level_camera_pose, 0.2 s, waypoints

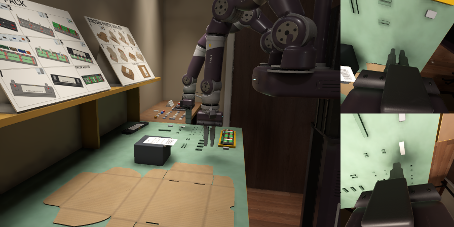R 100 338 1389, -1 100 1, 25 0 97, 0. L 155 327 991, 0 100 0, 97 0 -24, 13. Base. Camera 384, 0 21 98, 100 -1 0
R525584597499600501525500597000 L539582498500600500597500476013 B500500500

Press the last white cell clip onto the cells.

R525585597499600500525500597000
